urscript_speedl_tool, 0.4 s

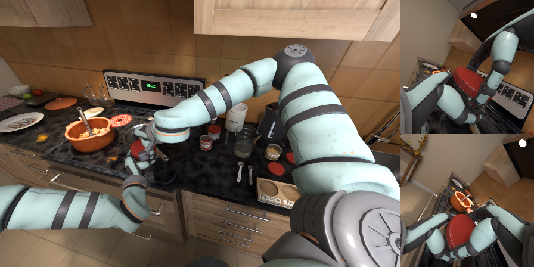R -179 332 335, -22 97 12, -74 -25 62, 68, tips 12 0 105, 19 80 105, 4 81 105. L -181 372 357, 36 20 91, 88 24 -40, 52, tips 12 -7 103, 17 -72 103, 4 -71 107. Base. Camera 578, 1 62 78, 100 -2 0

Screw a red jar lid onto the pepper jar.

speedl(in_tool([0.002, 0.004, 0.000, -0.01, -0.01, 1.84]), a=5) # right
rq_move(87) # right
set_thumb([0.000, 0.000, 0.000]) # right
set_index([0.000, 0.000, 0.000]) # right
set_middle([0.000, 0.000, 0.000]) # right
speedl(in_tool([0.000, -0.001, -0.001, 0.00, 0.00, 0.00]), a=5) # left
rq_move(139) # left
set_thumb([0.000, 0.000, 0.000]) # left
set_index([0.000, 0.000, 0.000]) # left
set_middle([0.000, 0.000, 0.000]) # left
set_base([0.000, 0.000, 0.000])
